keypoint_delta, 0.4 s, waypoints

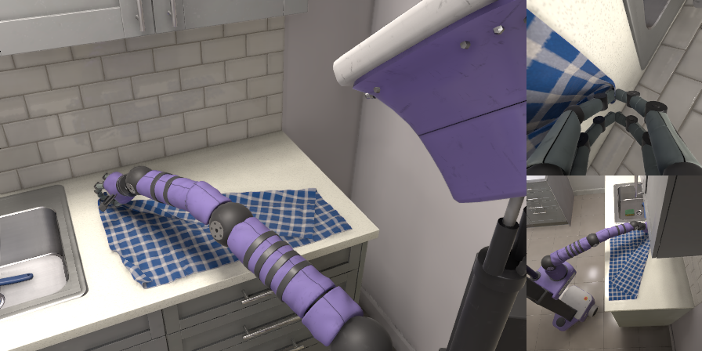R -462 911 1238, -59 57 57, -63 -77 11, 0, tips 18 -5 148, 18 7 148, -18 6 147, -18 -4 147. Camera 1860, 0 57 82, 100 0 0

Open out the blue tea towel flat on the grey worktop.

R500500500514516498487483503t501486499i500511498m500510499r500488499
